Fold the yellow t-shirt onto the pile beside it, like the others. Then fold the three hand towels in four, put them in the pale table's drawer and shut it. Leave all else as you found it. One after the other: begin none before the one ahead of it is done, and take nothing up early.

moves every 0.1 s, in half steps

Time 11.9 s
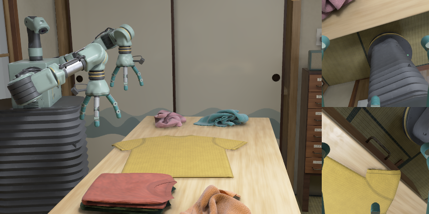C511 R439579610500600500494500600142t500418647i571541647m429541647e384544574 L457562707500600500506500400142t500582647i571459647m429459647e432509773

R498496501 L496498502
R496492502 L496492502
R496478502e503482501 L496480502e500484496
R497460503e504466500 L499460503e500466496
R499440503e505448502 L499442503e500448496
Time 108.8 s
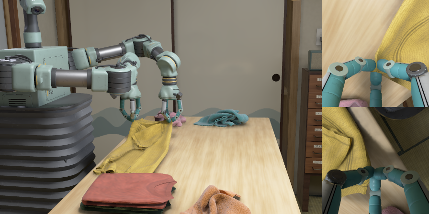C511 R466590655500600500476500597000t500490644i505502642m494503643e460539586 L507590648500600500441500419003t500511643i508497642m492496642e476516709

R489440472 L490438469
R490442467 L490440467
R490442463 L490442463
R488444459 L488444459
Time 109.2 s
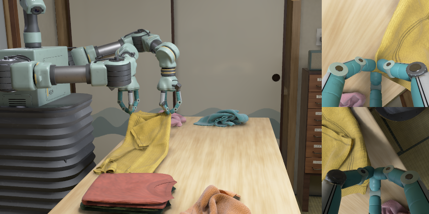C511 R464581651500600500476500597000t500490644i505502642m494503643e460532581 L506581643500600500441500419003t500511643i508497642m492496642e476510706

R489446457 L487444457
R488448455 L487448456
R488450453 L488450453
R487454451 L487454451
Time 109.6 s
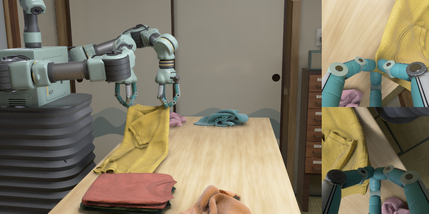C511 R463573644500600500476500597000t500490644i505502642m494503643e460526575 L504573637500600500441500419003t500511643i508497642m492496642e475505700

R485460447 L487460447
R484464446 L486464445
R485468443 L484468441
R484470441 L484470441
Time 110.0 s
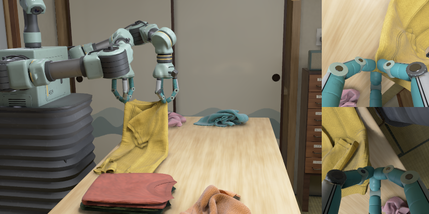C511 R461566635500600500476500597000t500490644i505502642m494503643e459522567 L502566627500600500441500419003t500511643i508497642m492496642e475501692

R486474445 L484474446
R488478453 L488476453
R489482466 L489480466
R491486475 L493484475
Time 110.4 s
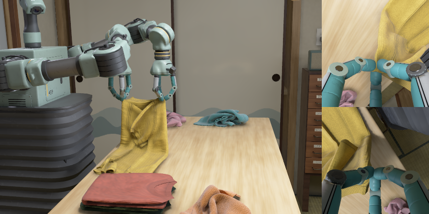C511 R459563627500600501476500597000t500490644i505502642m494503643e458520559 L500563619500600500441500419003t500511643i508497642m492496642e475499685

R493490485
hold
hold
hold
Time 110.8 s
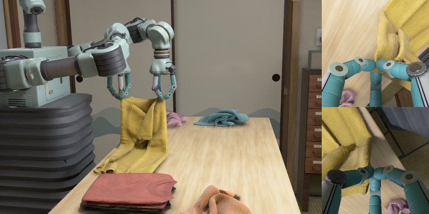C511 R458562625500600500476500597000t500490644i505502642m494503643e457520557 L500562617500600500441500419003t500511643i508497642m492496642e475499683

hold
hold
hold
R496498502 L496498502
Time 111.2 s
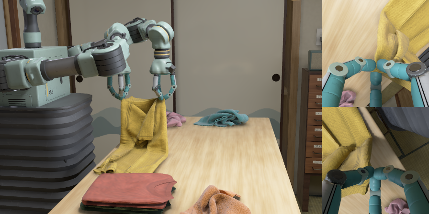C511 R458562625500600500476500597000t500490644i505502642m494503643e457520557 L500562617500600500441500419003t500511643i508497642m492496642e475499683

hold
hold
R498498501
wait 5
R495502498506500499500 L495502498505500498500
